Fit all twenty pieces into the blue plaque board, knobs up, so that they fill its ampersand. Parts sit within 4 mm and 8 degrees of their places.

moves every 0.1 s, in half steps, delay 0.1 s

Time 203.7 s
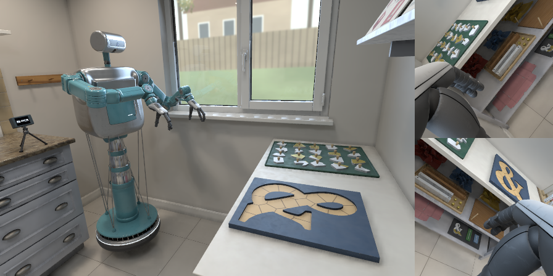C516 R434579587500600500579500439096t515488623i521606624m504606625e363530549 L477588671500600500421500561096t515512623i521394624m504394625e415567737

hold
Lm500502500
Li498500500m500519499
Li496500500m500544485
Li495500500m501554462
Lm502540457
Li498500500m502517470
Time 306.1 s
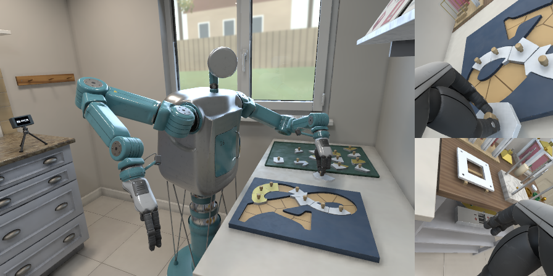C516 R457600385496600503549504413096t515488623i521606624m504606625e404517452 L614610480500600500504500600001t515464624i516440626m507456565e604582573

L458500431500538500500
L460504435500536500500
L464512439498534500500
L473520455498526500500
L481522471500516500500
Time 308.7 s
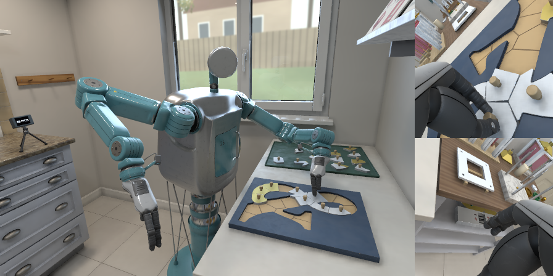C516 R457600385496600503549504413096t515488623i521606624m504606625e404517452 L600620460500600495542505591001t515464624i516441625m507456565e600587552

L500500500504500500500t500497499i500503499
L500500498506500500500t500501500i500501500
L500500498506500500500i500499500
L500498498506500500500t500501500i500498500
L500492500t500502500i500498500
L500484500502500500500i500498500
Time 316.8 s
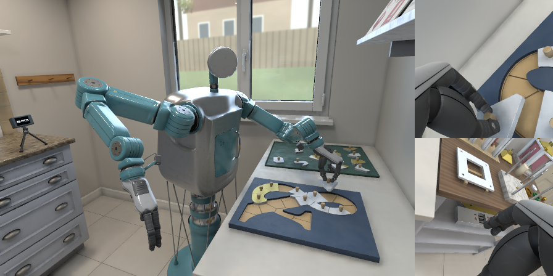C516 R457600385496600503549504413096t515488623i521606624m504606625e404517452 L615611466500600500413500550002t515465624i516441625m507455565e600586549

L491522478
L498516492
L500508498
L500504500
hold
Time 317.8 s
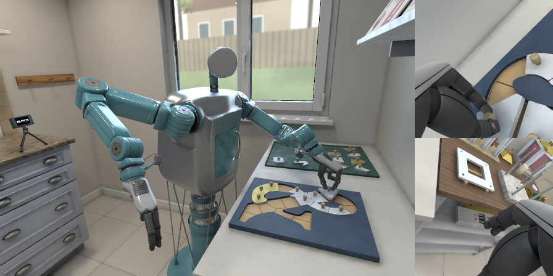C516 R457600385496600503549504413096t515488623i521606624m504606625e404517452 L614617461503600497411504546002t515465624i516441625m507455565e597589545

L500510500t502493498
L500510500
L500510502500498500500
L500508502500496500500
L498508502
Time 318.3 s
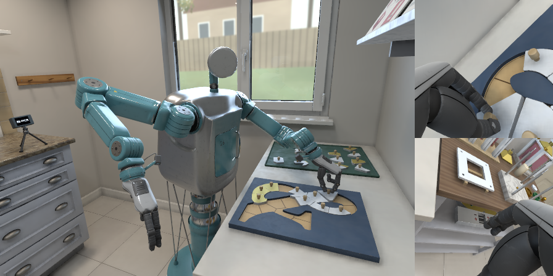C516 R457600385496600503549504413096t515488623i521606624m504606625e404517452 L614619461502600497411503545002t516465624i516441625m507455565e596590545

L498508500500498500500
hold
hold
hold
L500500500504500502500t500497499i500503499
L500500500506500506500t500501500i500501500
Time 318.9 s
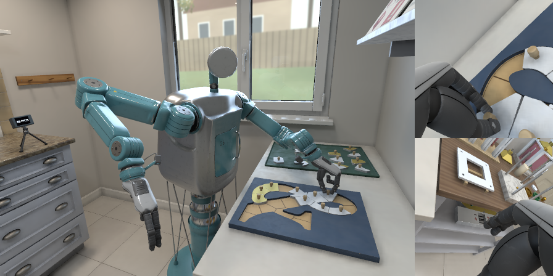C516 R457600385496600503549504413096t515488623i521606624m504606625e404517452 L613621461502600498410503544002t516465624i516441625m507455565e595591545

Li500499500
Lt500501500i500498500
L500492500t500502500i500498500
L502484500t500503500i499497500
L502474500m500500501
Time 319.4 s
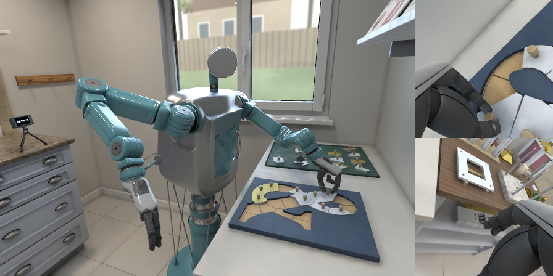C516 R457600385496600503549504413096t515488623i521606624m504606625e404517452 L613619462500600500410500544006t515468624i516438626m507455565e595590544

L502468502500498500500i500498500m500499503
L510466510500494500500t500501500m500501506
L523470519500488500500m500501504e516482508
L541480537500480500500
L555490550500474500500m499500502
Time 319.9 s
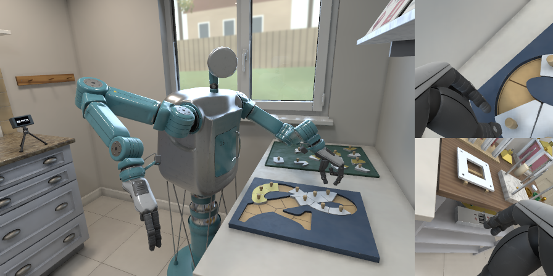C516 R457600385496600503549504413096t515488623i521606624m504606625e404517452 L617612465500600500407500538009t515470624i516436626m507456570e598587543

L566496558500468500500
L570500564502466500500m500500502
L570502566502464500500m500500502
L570500564500464500500m500500502
L572500564500464500500m500500502e511488528
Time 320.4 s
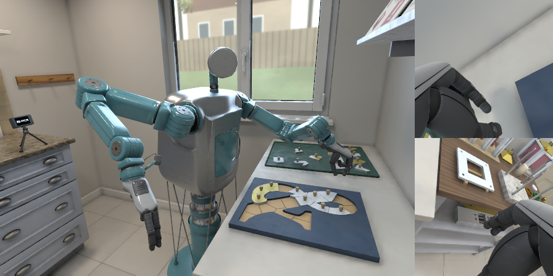C516 R457600385496600503549504413096t515488623i521606624m504606625e404517452 L635611481500600500400500508009t515470624i516436626m506456572e601586552

L572500564500466498500e513486526
L570500564500466498500e511488522
L570500564500464500500e508488516
L570500564502464500500e508484512
L570500564502466500500
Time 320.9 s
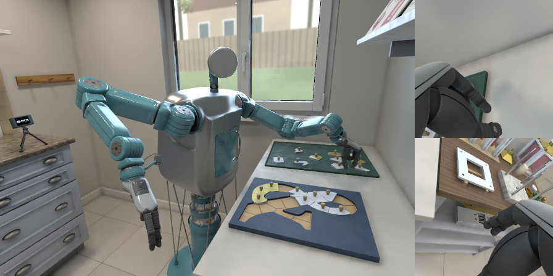C516 R457600385496600503549504413096t515488623i521606624m504606625e404517452 L654611499499600500403499475009t515470624i516436626m506456574e604582558

L572500564500466498500
L572500564500466498500
L570502564500466498500
L568504562500466500500
L558506552500470500500
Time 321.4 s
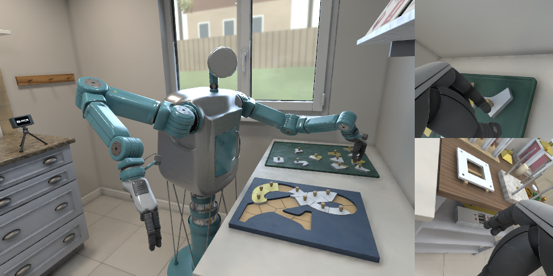C516 R457600385496600503549504413096t515488623i521606624m504606625e404517452 L673611516500600500416500445009t515470624i516436626m506456574e606577558

L545508543502476498500
L529508527502486498500
L516506512500492498500
L506504504
hold
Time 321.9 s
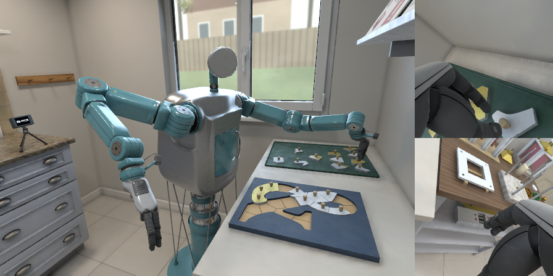C516 R457600385496600503549504413096t515488623i521606624m504606625e404517452 L682613524500600500426500432009t515470624i516436626m506456574e608573554

L500500500
hold
L500502500
L500514500
L502526500
L500532500
L500530500
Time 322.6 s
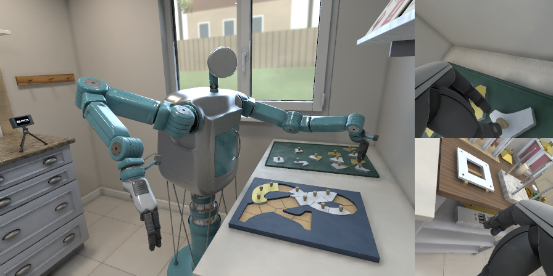C516 R457600385496600503549504413096t515488623i521606624m504606625e404517452 L683616524500600500426500432009t515470624i516436626m506456574e607574554

L500524500
L500520500t500498500i500504500
L500512500t500496500i500506500
L500506500t500496500i500506500
Lt500496500i501507500
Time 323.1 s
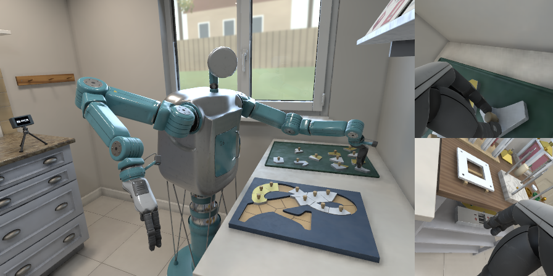C516 R457600385496600503549504413096t515488623i521606624m504606625e404517452 L683622524500600500426500432006t515468624i516439626m506456574e606576553

Lt500499500i501503499
Lt500495498i501507497m500500498
Lt500494498i501507497m500500497
Lt501492498i501507498m500500497
L500498500m500500497
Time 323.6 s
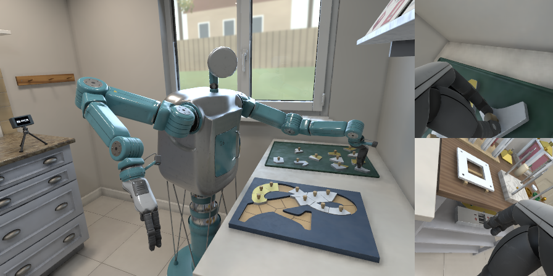C516 R457600385496600503549504413096t515488623i521606624m504606625e404517452 L683622524500600500426500432003t515467624i516443625m506456572e606576553

L500490500i501507498m500500497
L500480500m500500497
L500466500
L496458496500504500500m500500497
L488456488500510500500e509488518
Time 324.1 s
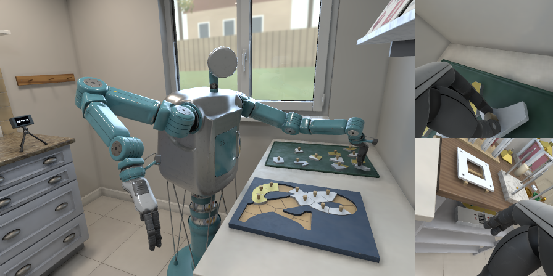C516 R457600385496600503549504413096t515488623i521606624m504606625e404517452 L683618524500600500426500432003t515466624i516442626m506456568e607575554

L477460479500516502500
L467474469500524502500
L457490459500532500500
L453496453500536500500
L451498451500536500500
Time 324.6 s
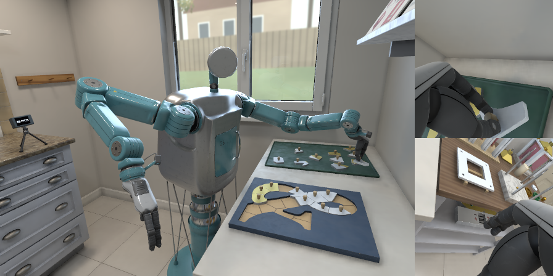C516 R457600385496600503549504413096t515488623i521606624m504606625e404517452 L676610517500600500415500447003t515466624i516442626m507456566e607575559

L451500451500536502500
L449502453500538502500
L451500453500538500500
L451500451500536500500
L451500451500536502500e498506504
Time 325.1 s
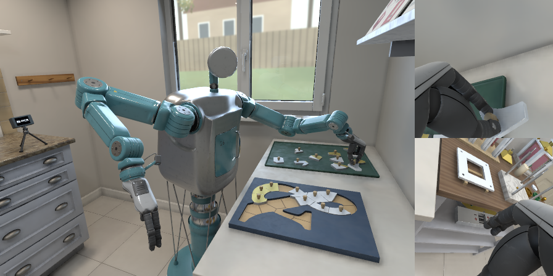C516 R457600385496600503549504413096t515488623i521606624m504606625e404517452 L662610505501600501402501480003t515466624i516442626m507456566e605581563

L451500451498538502500e498504504
L451500451498538500500e496506500
L449500451500536500500e496506496
L449500451500536502500
L451500451500536502500
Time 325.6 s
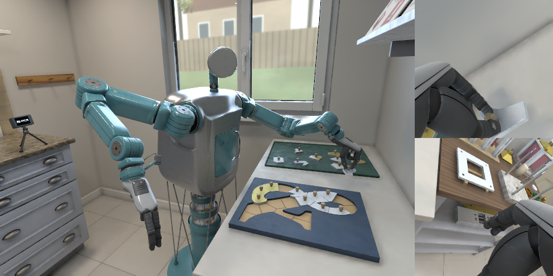C516 R457600385496600503549504413096t515488623i521606624m504606625e404517452 L648610492501600501401501514003t515466624i516442626m507456566e604582563

L451500453500536500500
L451500453500538500500
L451500451498538500500
L451500451498538502500
L451500453500536502500
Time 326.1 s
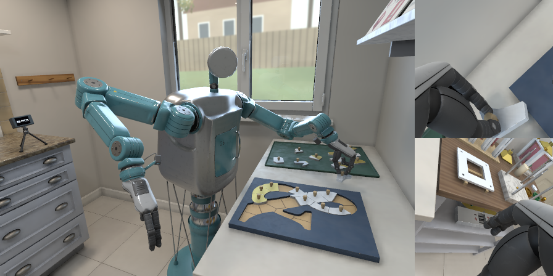C516 R457600385496600503549504413096t515488623i521606624m504606625e404517452 L635610478501600500412500547003t515466624i516442626m507456566e603584559

L451500451500536500500
L451500451500536500500
L451500453500538500500
L451500453500538500500e499494478
L451498451498536500500e499492474
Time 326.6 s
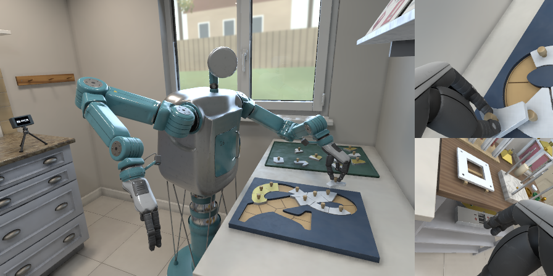C516 R457600385496600503549504413096t515488623i521606624m504606625e404517452 L621610465500600501433500574003t515466624i516442626m507456566e602584553

L451498451498536502500
L451500451500538502500
L451500453500536500500
L451500453500536500500
L451500453500538500500
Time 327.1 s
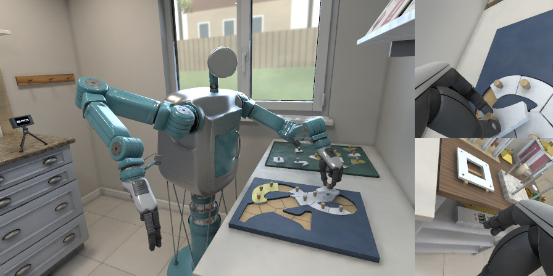C516 R457600385496600503549504413096t515488623i521606624m504606625e404517452 L608610452500600500463500593003t515466624i516442626m507456566e601582544

L451500451498538500500
L451500451498536500500
L451500453500536500500
L449500451500536500500
L449500451500536500500
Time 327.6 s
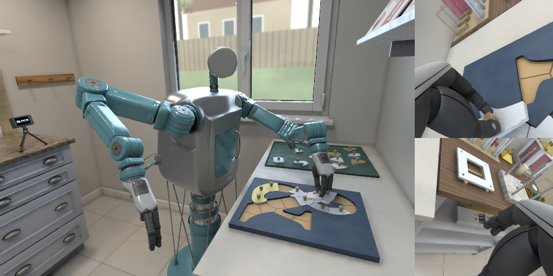C516 R457600385496600503549504413096t515488623i521606624m504606625e404517452 L594610439500600500497500600003t515466624i516442626m507456566e597580533

L451500451500538500500
L451500453500538500500
L453506455498534500500e479470453
L457512459498532500500e483464458
L469518469500524500500e485470466
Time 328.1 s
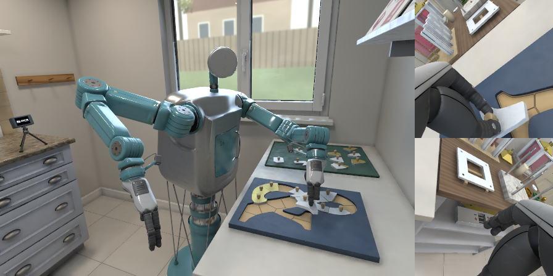C516 R457600385496600503549504413096t515488623i521606624m504606625e404517452 L581610427500600500531500595003t515466624i516442626m507456566e590575519

L479522479500516502500e485482476
L490520490e492492490
L496516496500502500500e498496498
hold
hold
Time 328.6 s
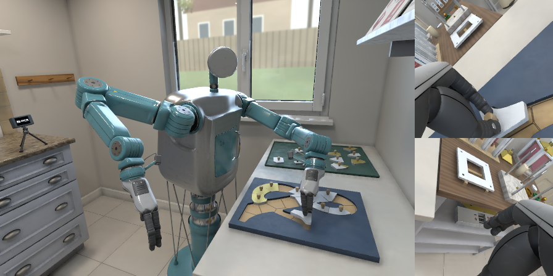C516 R457600385496600503549504413096t515488623i521606624m504606625e404517452 L575615422500600500543500590003t515466624i516442626m507456566e587570513

hold
hold
L498506498
L496510498e500498500
L496510498e502494500
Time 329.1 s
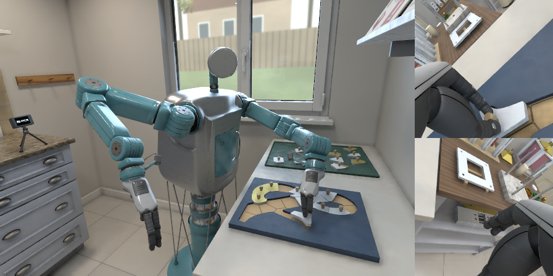C516 R457600385496600503549504413096t515488623i521606624m504606625e404517452 L575617421500600500543500590003t515466624i516442626m507456566e587570513

L500508500e502494502
L500508500498500500500e502496502
L500510500e502496500
L500510498500502500500e500494496
L500510496e498494494
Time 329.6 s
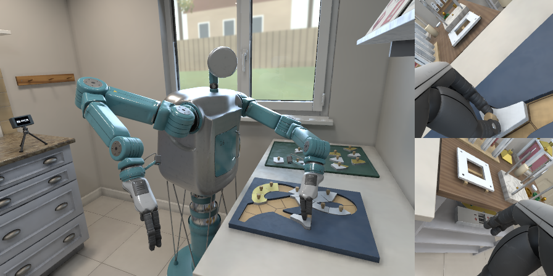C516 R457600385496600503549504413096t515488623i521606624m504606625e404517452 L575619421500600500543500590003t515466624i516442626m507456566e588569513

L500508496500502500500e498496494
L500506498e498496496
L500504500e498496498
Le500498500
L500502500
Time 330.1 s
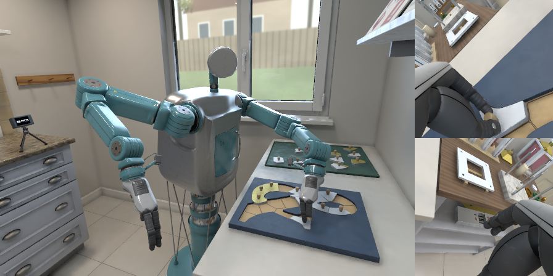C516 R457600385496600503549504413096t515488623i521606624m504606625e404517452 L575621420500600500544500590003t515466624i516442626m507456566e587567512

hold
hold
L500496500
L500488500
L500480500e508480500
L500478500e508476500
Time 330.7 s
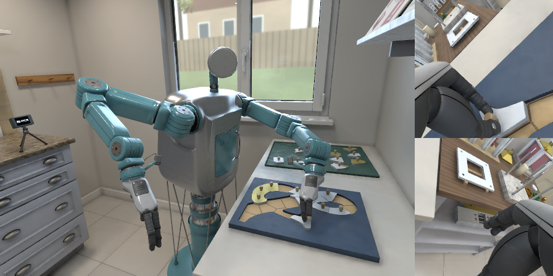C516 R457600385496600503549504413096t515488623i521606624m504606625e404517452 L575619420500600500544500590003t515466624i516442626m507456566e588567512

L500482500e506482500
L500486500
hold
hold
hold
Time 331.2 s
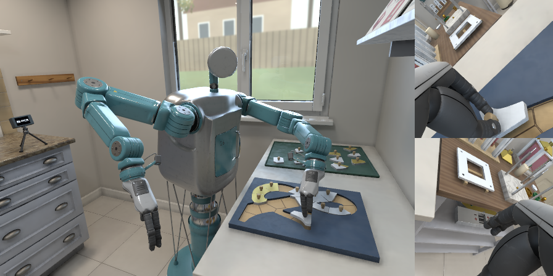C516 R457600385496600503549504413096t515488623i521606624m504606625e404517452 L575615420500600500544500590003t515466624i516442626m507456566e589563512

L500506502
L500512502500498500500
L500512502
L500510500
L500510500
L500510500
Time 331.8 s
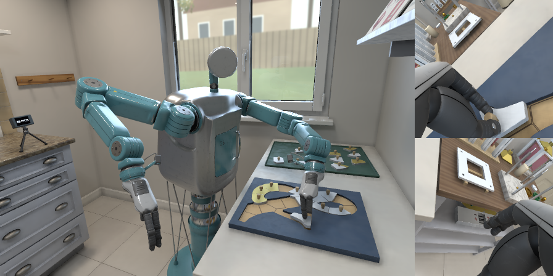C516 R457600385496600503549504413096t515488623i521606624m504606625e404517452 L575618421500600500543500590003t515466624i516442626m507456566e589564513

L500510500500502500500
L500510498
L500508496500502500500
L500506496500502500500
hold
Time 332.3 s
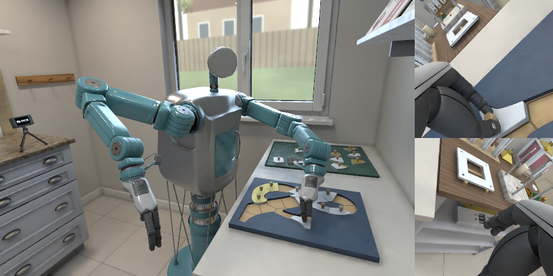C516 R457600385496600503549504413096t515488623i521606624m504606625e404517452 L575620420500600500544500590003t515466624i516442626m507456566e588565512

L500502500
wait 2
Lt501496499i500503499m500500499
Lt500499500i500500501m500500501
Lt500501500i500499500m500500501
Lt500502500i500499500m500500501
Lt500502500i500498499m500500499
Lt500503500i500497500m500500499
Lt500503500i499497500
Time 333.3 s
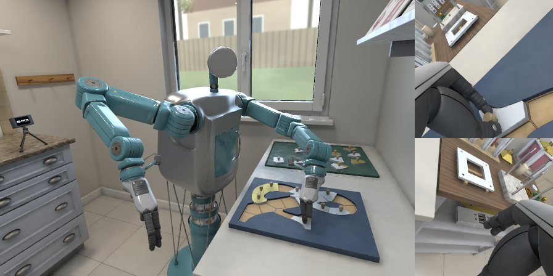C516 R457600385496600503549504413096t515488623i521606624m504606625e404517452 L575621420500600500545500589006t515469625i516440626m507456566e587566511

Lt500501500i499497500m500501503
Lm500502504
Lm500500503
Lm500500502
Lm500500502
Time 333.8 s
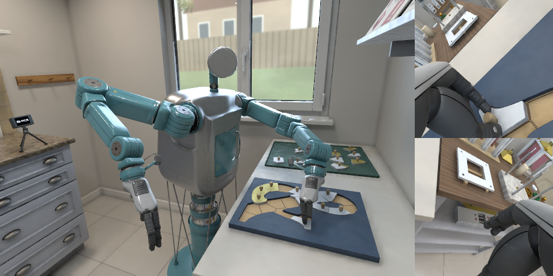C516 R457600385496600503549504413096t515488623i521606624m504606625e404517452 L575621420500600500545500589009t515470625i515436626m507457569e587566511

L500498500
L500494500m500500502
L500486500m500500502
L500476500m499500502
L500468500m499500502
L502464500
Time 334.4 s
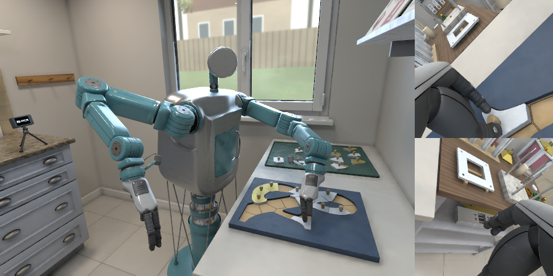C516 R457600385496600503549504413096t515488623i521606624m504606625e404517452 L575618420500600500545500589009t515470625i515436626m507457573e588564512

L500472500
L500482500m500499501
L500492500
hold
hold
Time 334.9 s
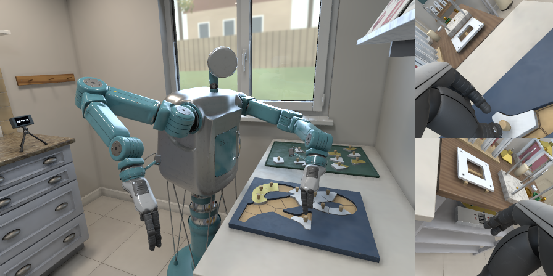C516 R457600385496600503549504413096t515488623i521606624m504606625e404517452 L575612420500600500545500589009t515470625i515436626m506456574e589561512

L500498502500492500500
L500496502500482500500
L502496502500480500500
L502496502500480500500
L500498502
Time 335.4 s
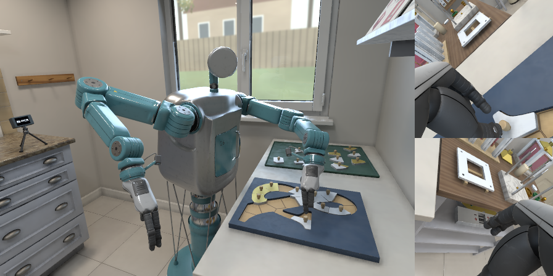C516 R457600385496600503549504413096t515488623i521606624m504606625e404517452 L575611421500600500536500593009t515470625i515436626m506456574e591561513

L500500502500496500500
L500500500
hold
hold
L500506500502500500500
L500512498504500500500e494496492
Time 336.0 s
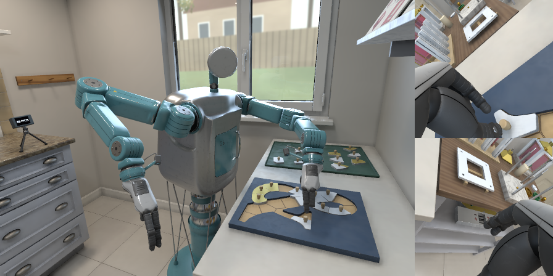C516 R457600385496600503549504413096t515488623i521606624m504606625e404517452 L575611421500600500530500595009t515470625i515436626m506456574e592560514

L500516498504500500500
L500514498504500500500
L500518500
L500520500
L500520500
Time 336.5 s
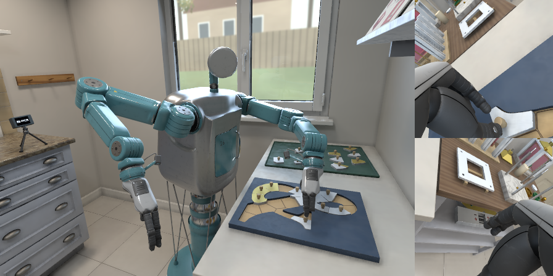C516 R457600385496600503549504413096t515488623i521606624m504606625e404517452 L575615421500600503530497595009t515470625i515436626m506456574e590561512

L500518500
L500516500
L500514500t500497500i501505500
L500508500t500497499i501504499
L500504500t500493498i501508498m500500497
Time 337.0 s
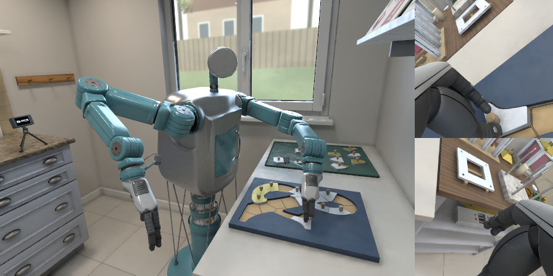C516 R457600385496600503549504413096t515488623i521606624m504606625e404517452 L575619421500600503530497595008t515470625i515437626m506456574e589563512

Lt500499500i500501500m500501500
Lt500497499i500504499m500500499
Lt501495499i501506498m500500497
Lm500500497
Lm500500497
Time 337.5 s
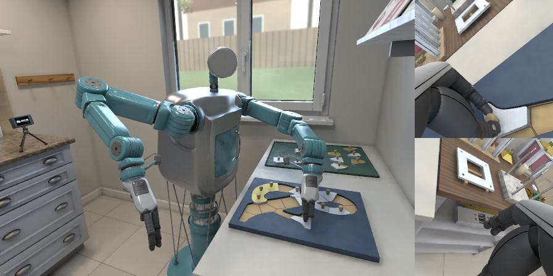C516 R457600385496600503549504413096t515488623i521606624m504606625e404517452 L575620421500600503530497595003t515467624i516442625m506456572e589564512

Lt500495499m500500497
L500494500m500500497
L500488500m500500497
L500482502496500500500
L498478502494498500500m500500497
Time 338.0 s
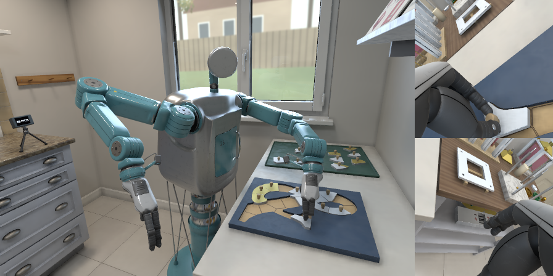C516 R457600385496600503549504413096t515488623i521606624m504606625e404517452 L575618421500600503530497595003t515467624i516442625m506456567e589563512

L500480504496496500500
L500486504
L498494502500498500500
L500498500
hold
